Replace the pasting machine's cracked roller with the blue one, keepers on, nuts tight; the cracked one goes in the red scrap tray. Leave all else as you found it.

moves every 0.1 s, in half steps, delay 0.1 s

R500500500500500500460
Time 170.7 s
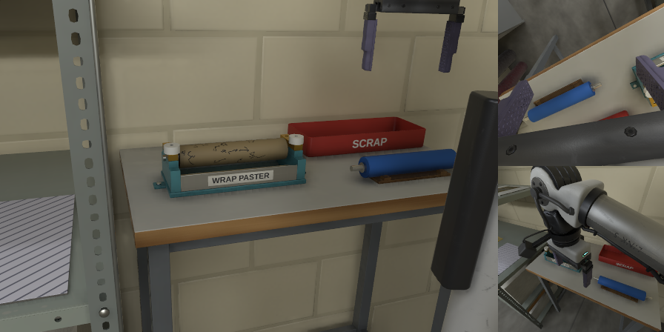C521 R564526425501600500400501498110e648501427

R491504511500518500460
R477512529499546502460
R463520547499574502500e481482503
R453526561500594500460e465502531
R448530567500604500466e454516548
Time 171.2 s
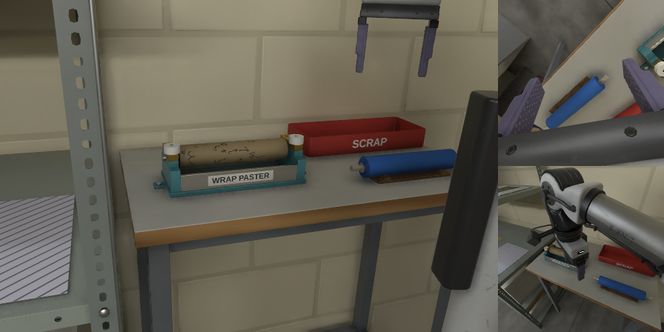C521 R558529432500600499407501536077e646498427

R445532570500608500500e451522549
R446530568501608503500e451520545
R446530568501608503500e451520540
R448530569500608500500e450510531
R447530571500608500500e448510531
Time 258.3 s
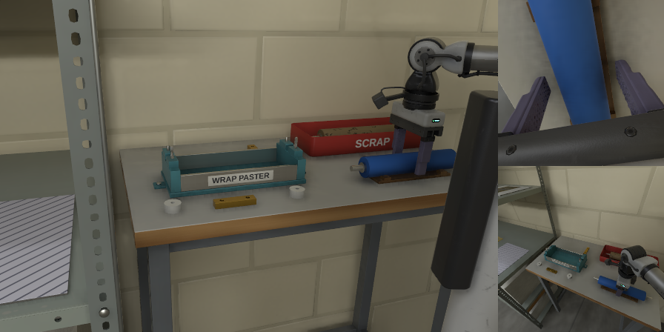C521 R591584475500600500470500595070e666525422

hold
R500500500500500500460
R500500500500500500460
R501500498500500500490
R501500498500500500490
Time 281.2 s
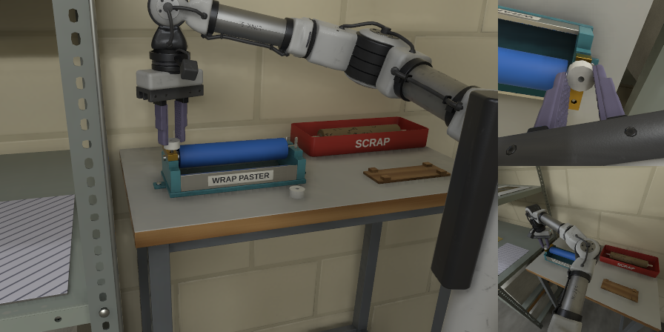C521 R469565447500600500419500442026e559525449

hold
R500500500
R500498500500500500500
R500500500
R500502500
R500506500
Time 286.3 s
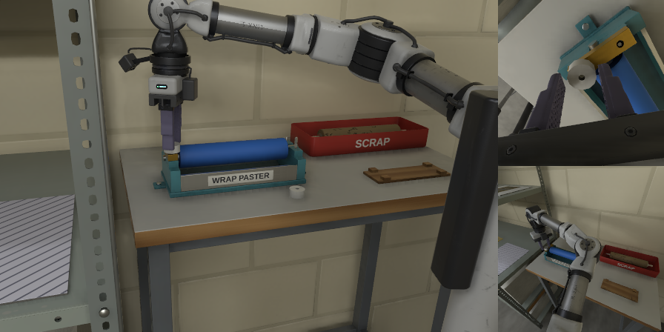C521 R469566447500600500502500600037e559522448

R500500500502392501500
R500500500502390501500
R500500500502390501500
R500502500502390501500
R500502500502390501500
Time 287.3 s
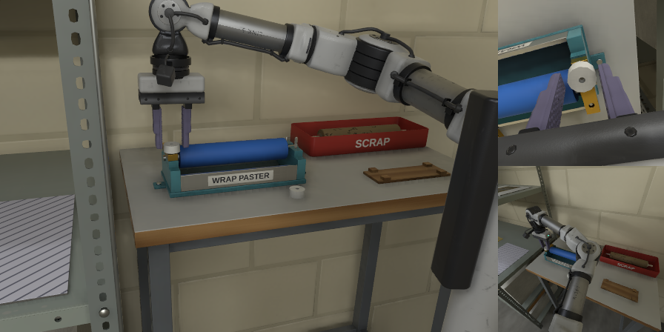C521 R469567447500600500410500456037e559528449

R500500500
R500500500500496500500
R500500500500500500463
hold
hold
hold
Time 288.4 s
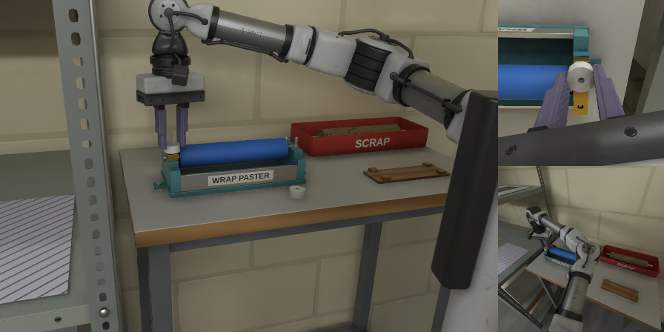C521 R469567447500600500410500456026e558528449

R502500501498606499500e500498500
R502500501498610499500
R502500501498610499500
R502500501496610498500
R502500501496610498500
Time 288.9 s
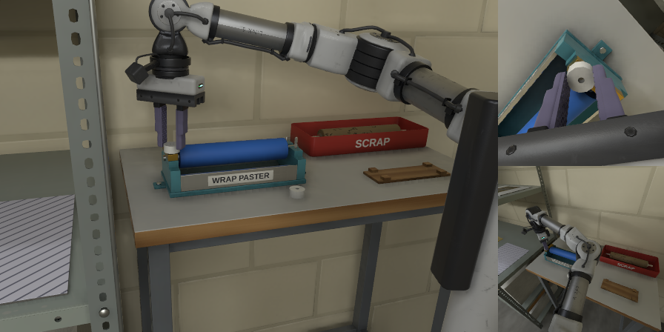C521 R469567447499600501408499540026e559527449

R502500501497610497500
R502500501497610497500
R503500499497610497500
R503500499496610498500
R503500499496608498500
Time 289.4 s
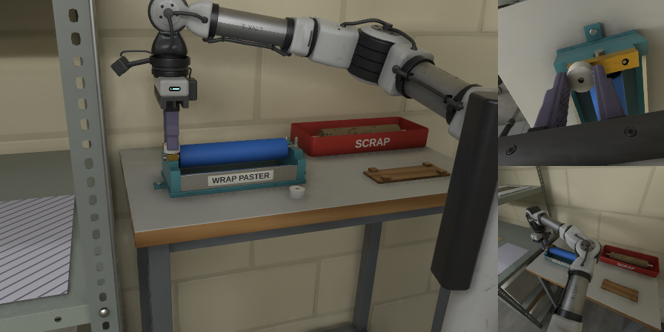C521 R469567447499600501483499598026e559524449

R503502499496608498500e498496499
R503502499496610498500
R503502497496610498500
R503502497496610498500
R503502497496610500500
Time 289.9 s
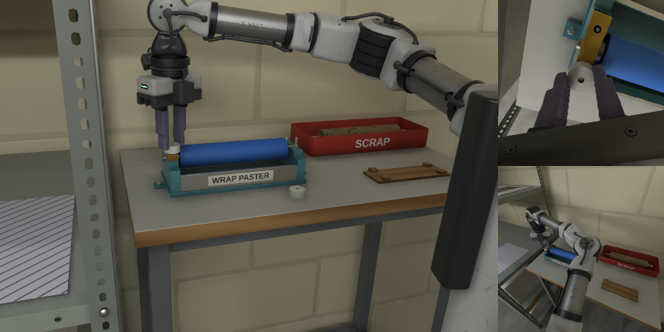C521 R469567447500600502578499562026e560520448

R503502497496610500500
R503502497496610500500
R502502496496610498500
R502502496496610498500
R502502496496610498500
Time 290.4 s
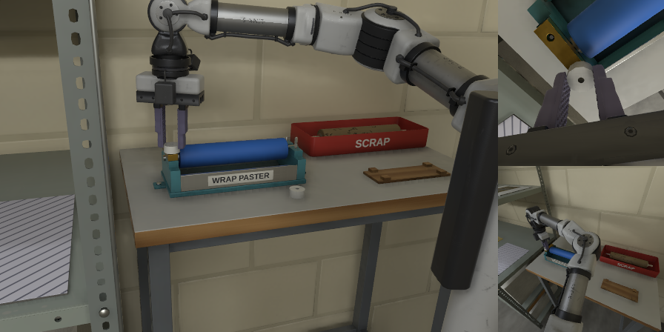C521 R469567448500600501598501478026e560517447

R502502496496608498500
R502504496496602498500
R502504496496566498500
R502504496496526498500
hold
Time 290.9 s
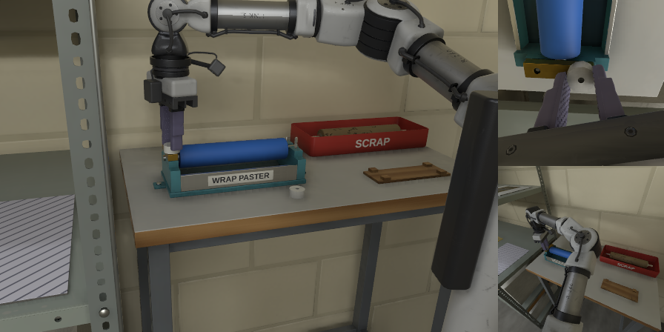C521 R469567447499600501554501416026e561512445

hold
R502502496496500498511
hold
hold
R502502496498498499500
hold
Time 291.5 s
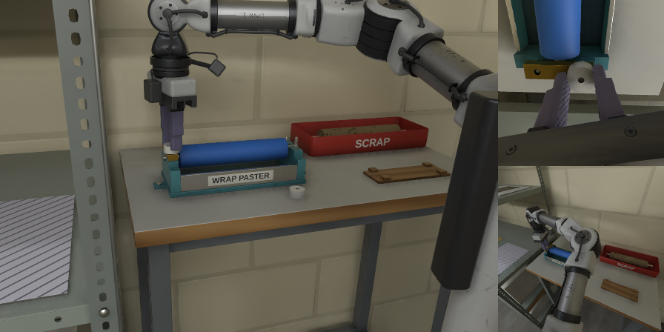C521 R469567447499600501553501415026e561512445

hold
R500500500498492499500
R500500500500456500500
R500498500500416500500
R499498502502394501500
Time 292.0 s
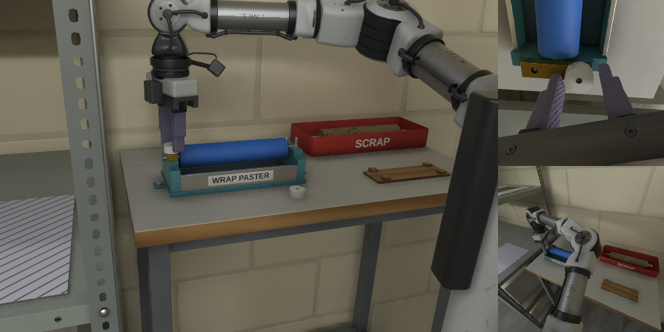C521 R469567447500600500570500428037e560514446

R497498501501390503500
R500498500501390503500
R500500500502392501500
R500500500502392501500
R500500500502390501500
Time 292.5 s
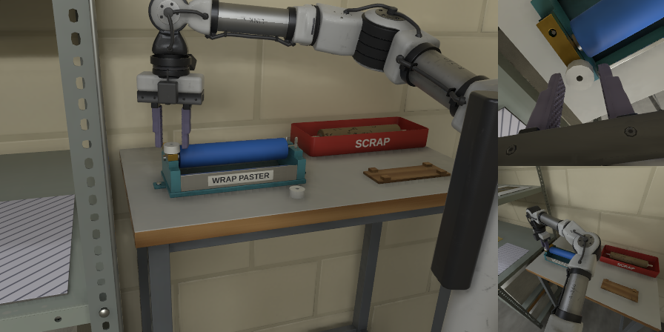C521 R469567447500600500600500508037e560517447

R500498500502390501500
R500498500502390501500
R500500500502390501500
R500502500501390503500
R500500500501390503500
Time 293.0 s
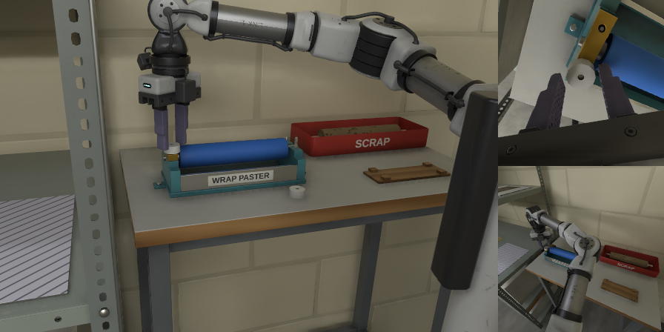C521 R469567447500600500540500592037e560522448

R500498500502390501500
R500500500502390501500
R500500500502390501500
R500500500502392501500
R500500500502392501500
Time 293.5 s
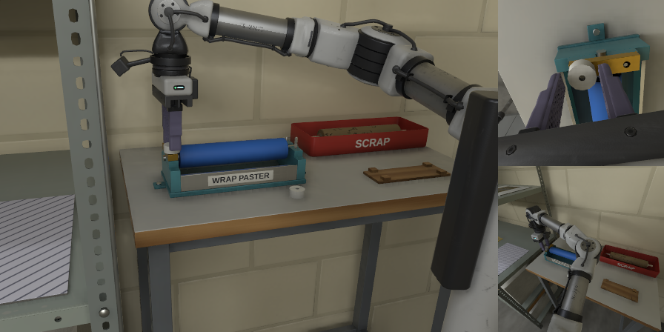C521 R469566447500600500446500584037e559525449

R500502500502390501500
R500502500502390501500
R500502500502390501500
R500502500502390501500
R500502500502390501500
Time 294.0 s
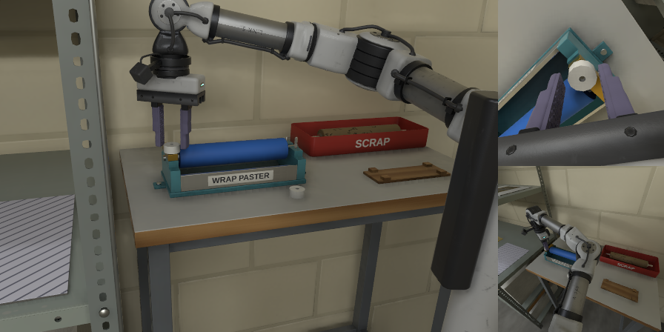C521 R469567447500600500401500512037e559527449

R500500500502398501500
R500500500500434500500
R500500500500474500500
hold
R500500500500500500463
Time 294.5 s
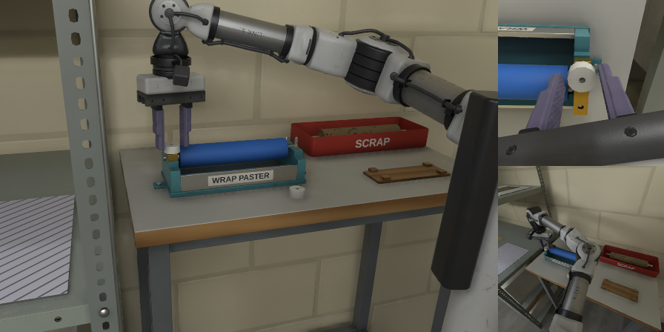C521 R469567447500600500416500446037e559528449

hold
hold
hold
hold
hold
R499500502500508500500
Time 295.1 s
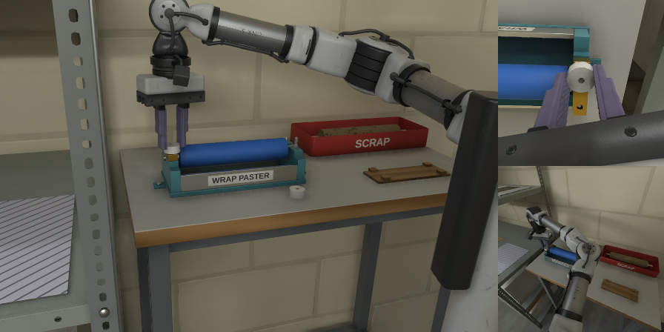C521 R469567447500600500416500446026e559528449

R499500502500544500500e500502500
R499500502498584499500
R500500500498606499500
R502500501499610497500
R502500501499610497500
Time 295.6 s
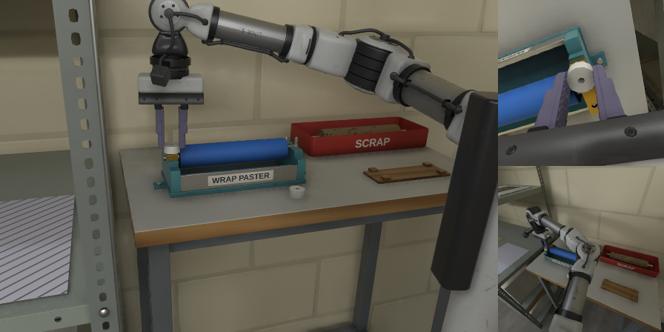C521 R469567447500600500400500492026e559528449

R502500501496610498500
R502500501496612498500e500496500
R502500501497612497500
R504500502497610497500
R504500500497610497500
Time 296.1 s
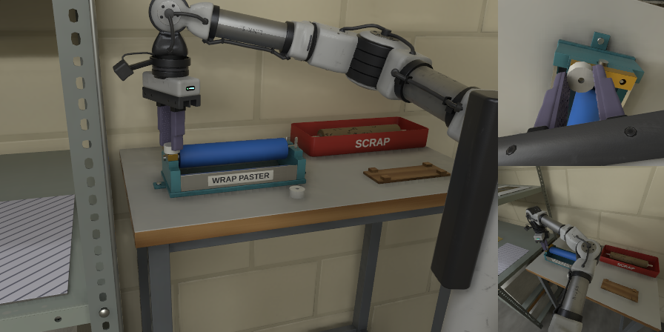C521 R469567447499600500438499578026e559526449

R504500500497610497500
R504500500497610497500
R503500499496610498500
R503502497496610498500
R503502497494610498500
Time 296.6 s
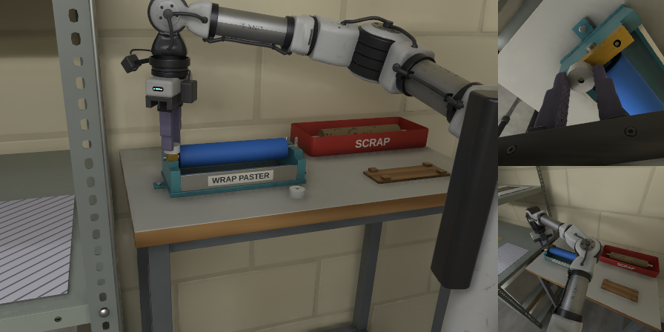C521 R469567447499600502540499592026e560521448

R503502497494610498500
R503502497496610498500e501494498
R503502497496610498500
R503502497496610500500
R503502497496610500500
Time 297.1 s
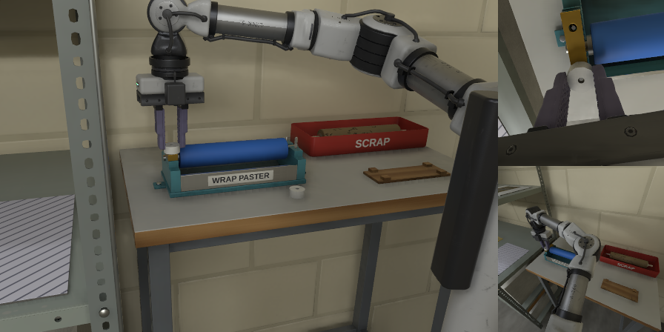C521 R469567448500600501596500528026e560519447

R502502496496610498500
R502502496496610498500
R502502496496610498500
R502502496496604498500
R502502496496566498500
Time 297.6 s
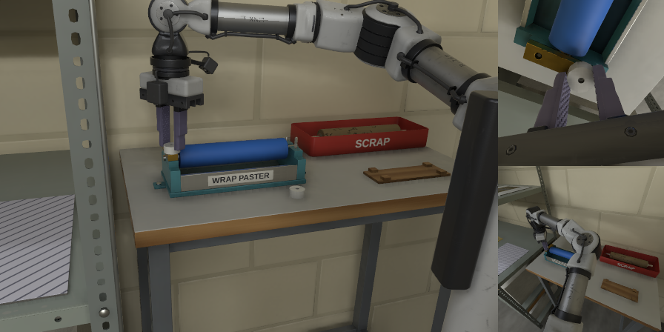C521 R469567448499600501576501435026e561515446

R502502496496526498500
hold
hold
R502502496498500499511
hold
hold
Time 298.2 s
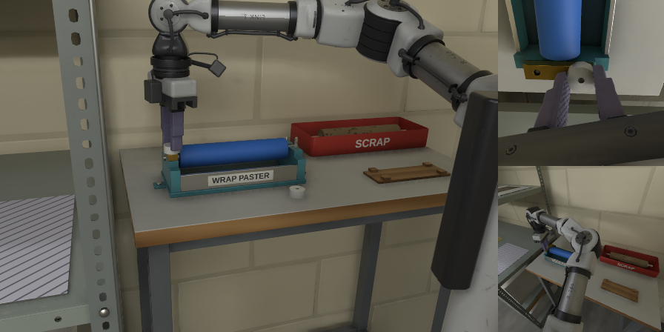C521 R469567448499600501553501415026e561513446

hold
R500500500498498499500
hold
R500500500500492500500
R500500500500456500500
